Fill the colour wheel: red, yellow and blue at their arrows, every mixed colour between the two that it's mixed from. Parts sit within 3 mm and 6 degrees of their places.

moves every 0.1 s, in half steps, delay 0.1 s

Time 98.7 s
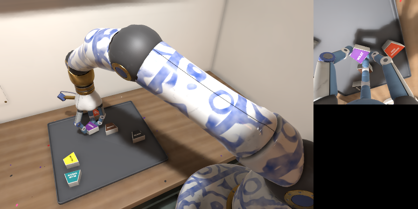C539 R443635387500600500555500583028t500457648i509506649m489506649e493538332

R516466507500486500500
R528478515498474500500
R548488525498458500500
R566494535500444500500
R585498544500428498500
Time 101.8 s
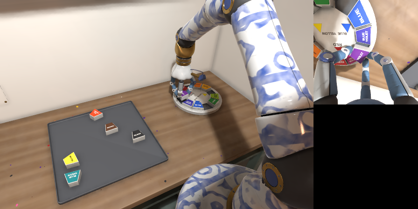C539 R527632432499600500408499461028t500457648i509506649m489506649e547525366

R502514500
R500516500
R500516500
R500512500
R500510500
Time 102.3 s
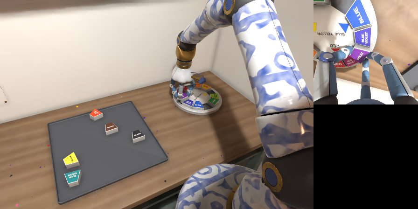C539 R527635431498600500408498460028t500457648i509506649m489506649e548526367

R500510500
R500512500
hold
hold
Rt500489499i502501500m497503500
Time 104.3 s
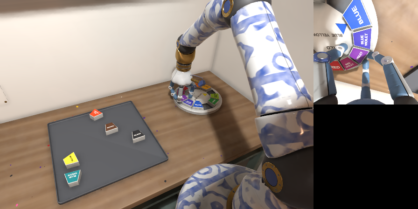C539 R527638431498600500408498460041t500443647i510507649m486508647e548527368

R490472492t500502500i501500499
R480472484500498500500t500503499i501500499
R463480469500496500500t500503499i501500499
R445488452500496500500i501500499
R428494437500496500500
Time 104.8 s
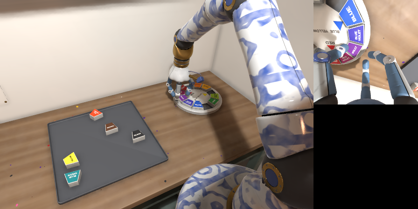C539 R522632427497600501409498459040t500446647i513508647m486508647e546522364

R416498427500494500500
R411500424500494498500
R411500422500494498500
R411498422498494500500
R411498424498494500500
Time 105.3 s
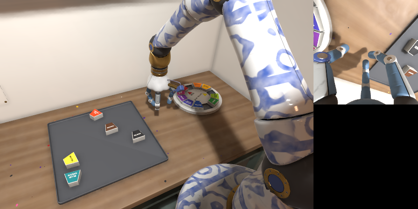C539 R500631408499600501411499454040t500447646i513508647m486508647e535516354

R411500424500494500500
R411500422500494500500
R411500424500494500500e450502463
R411500424498494500500
R411500422498494500500
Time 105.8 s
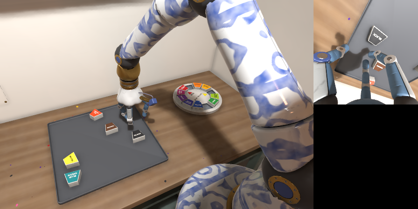C539 R476631387499600501414499449040t500447646i513508647m486508647e523515345

R411500424500494500500
R411500424500494500500
R411500422500494500500
R411498422500494500500
R413500424500494500500
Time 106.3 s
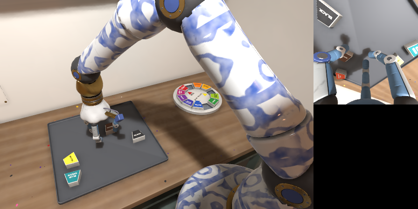C539 R452631366500600500417500445040t500447646i513508647m486508647e510519336

R421500433
R431500441500496500500
R448502454500496500500
R463506469
R478508482498498502500
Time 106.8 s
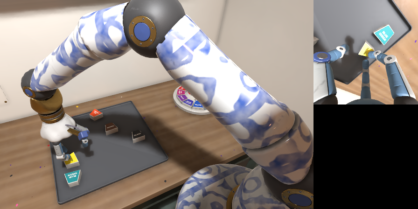C539 R432631348501600500419501441040t500447646i513508647m486508647e499526328

R490508490
R497506496
R500506500
hold
hold
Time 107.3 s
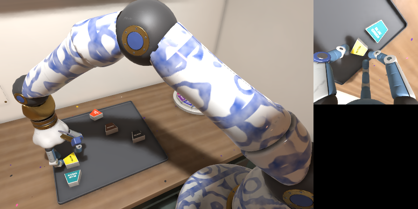C539 R429633346500600500420500440040t500447646i513508647m486508647e497528328

hold
R500506498
R499512496
R500520498
R500522500
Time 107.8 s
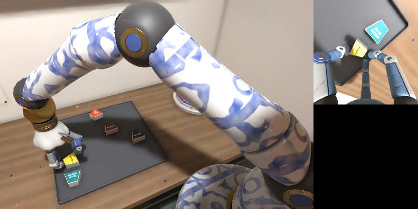C539 R429636345500600500420500440040t500447646i513508647m486508647e496530328

R500518500
R500512500
hold
hold
R500500500
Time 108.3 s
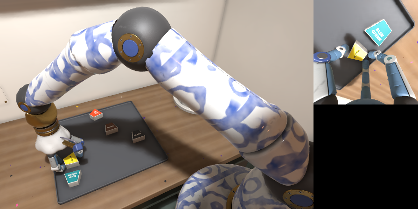C539 R429639345500600500420500440040t500447646i513508647m486508647e495531328

hold
Rt500511500i496498500m504498500
hold
Rt500510500
Rt500510500i497498500m504498500
Rt500510500i497497500m503497500
Ri498496500m502496500
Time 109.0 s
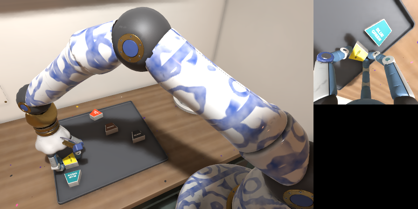C539 R429639345500600500420500440030t500457647i510507648m490507647e495531328

Ri498494499m502494499
Ri497491498m503492499
Ri496490496m503490497
Ri495490496m505490496
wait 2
R500488502
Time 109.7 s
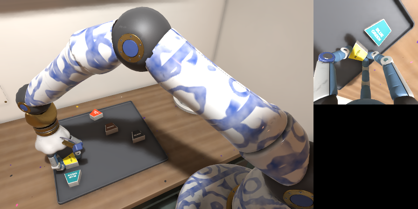C539 R429639345500600500420500440028t500456648i510505648m491505648e495531328

R502472502
R502460500500502500500
R504458501
R514468509
R527478521
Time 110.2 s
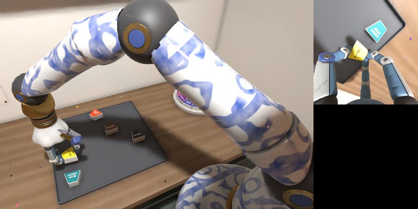C539 R430631346500600500419500441028t500455648i509505648m490504648e498527327

R546488535500502500500
R565494548500504500500e533468514
R582496561500504500500
R592498569500504498500
R599500574500506498500
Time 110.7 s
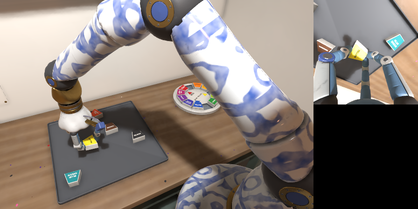C539 R448629360500600500418500443028t500455648i509505648m490504648e509518333

R601500573500506498500
R599498574500506500500
R599498574500504500500
R599500574500504498500
R599500574500506498500
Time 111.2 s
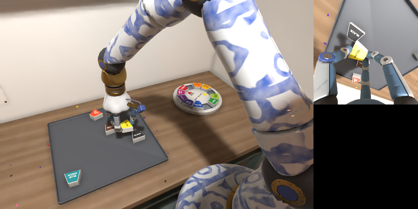C539 R475629381499600500415499447028t500455648i509505648m490504648e523512341

R599500574
R599500574500504498500
R599498574502506498500
R598498572502506500500
R596498572500506500500
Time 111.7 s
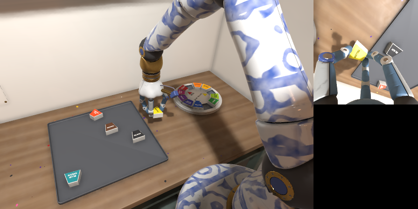C539 R502629401500600500412500452028t500455648i509505648m490504648e537512350

R597500574
R597500574500504500500
R598500572502506500500
R598500572502506498500e537522531
R596500572500504498500e535528534
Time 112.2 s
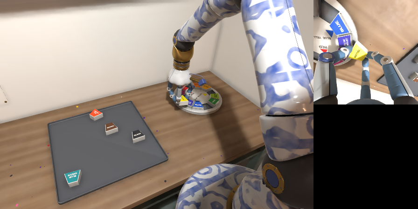C539 R528629421500600500410500456028t500455648i509505648m490504648e549517359

R597500574500504500500e540532535
R596498572502506500500
R589498567502506500500
R580500559
R565502548502502500500
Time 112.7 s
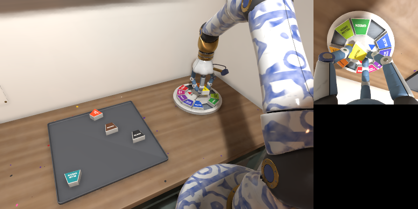C539 R551628438500600500409500460028t500455648i509505648m490504648e558524367

R548504537502504500500
R532506526
R520508516
R512510508
R505508503
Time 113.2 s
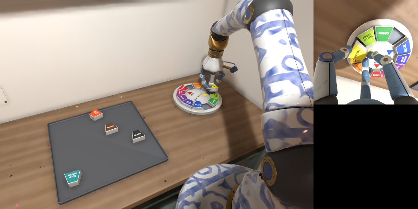C539 R561630446500600500408500461028t500455648i509505648m490504648e563532372

R502508502
R500506500
R500504500
hold
hold
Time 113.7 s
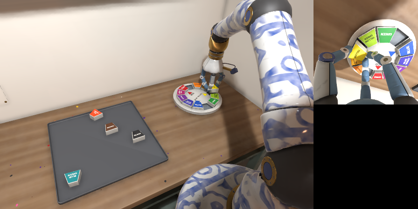C539 R562632447500600500408500461028t500455648i509505648m490504648e564534373

hold
R500504500
R502512500502502498500
R502516500
R500514500
R500512502
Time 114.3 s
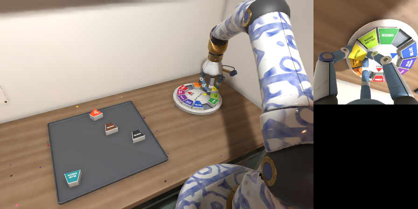C539 R562635447501600501407501462028t500455648i509505648m490504648e563534373

R500510502
R500510500
R500512500
hold
hold
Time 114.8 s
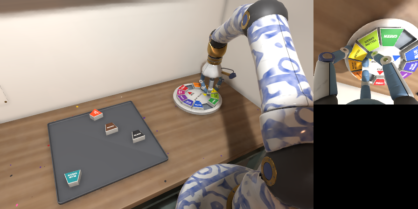C539 R562638447501600501407501462028t500455648i509504648m491504648e563536374

hold
hold
Rt500487500i504502500m496502500
Rt500486500
Rt500486500
Rt500492499i503502501m497502501
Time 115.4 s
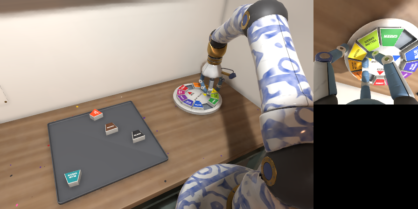C539 R562638447501600501407501462039t500444648i512505648m488505648e563536374

Rt500501499i501501500m499501500
Rt500505499
Rt500506499i500501499m500501499
Rt500505499
Ri500501499m500501499
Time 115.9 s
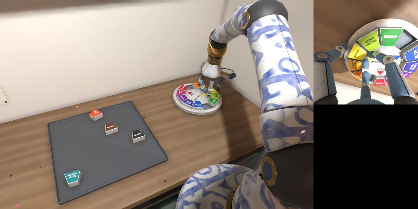C539 R562638447501600501407501462040t500445647i513507648m487507648e563536374

hold
hold
R500488498
R495476497
R490470490500496500500
R480470482500492500500
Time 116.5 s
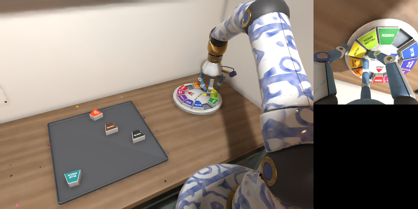C539 R561635446501600501408501462039t500447646i513507647m487507647e563535373

R464478463498486500500
R446486444498480500500
R426494427500474500500
R413498416500468500500
R409498413498466500500
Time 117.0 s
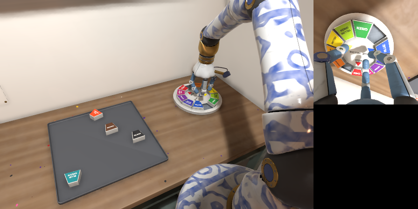C539 R547630432501600502416501446039t500447646i513507647m487507647e559523366

R408500411498466500500
R410500410498466500500
R408500411498466500500
R411500412498468500500
R411500412498468500500
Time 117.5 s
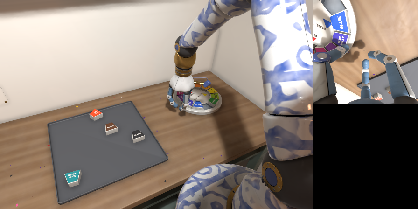C539 R522630408500600502438501422039t500447646i513507647m487507647e550512355

R408500411498466500500e458482466
R408500411498466500500e456486466
R408500411498466500500
R409500413498466500500
R409500413498468500500
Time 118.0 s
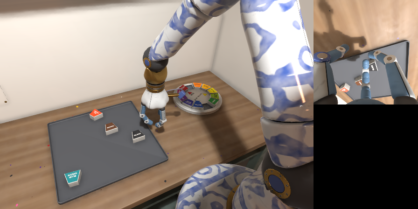C539 R498630383500600501465501406039t500447646i513507647m487507647e539507345

R408500411498468500500
R409500413498466500500
R409500413500466500500
R408500411500466500500
R408498411498466502500
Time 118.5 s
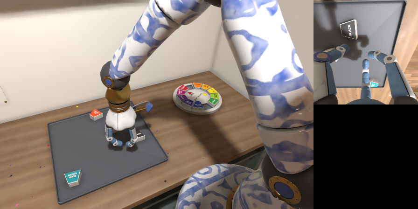C539 R473630359501600501496501400039t500447646i513507647m487507647e527508338

R409500413498466502500
R411500414500468500500
R418500419500470500500e447524472
R429500431498474500500e454522475
R446502448498480502500e466520483
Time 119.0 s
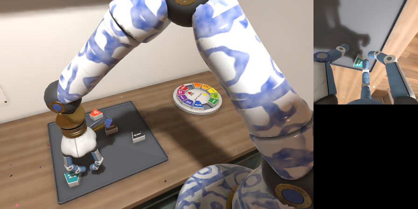C539 R450630336501600500526500403039t500447646i513507647m487507647e513514332

R462506465500486502500
R477508478500492502500
R487508488
R497508496
R500506500500500500500
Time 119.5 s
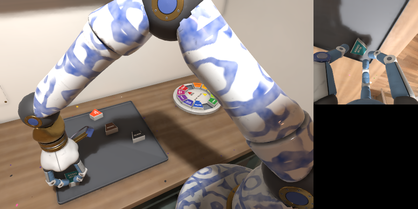C539 R442633328500600500534500406039t500447646i513507647m487507647e506518329

hold
hold
hold
R500508500
R500516500
R500522500
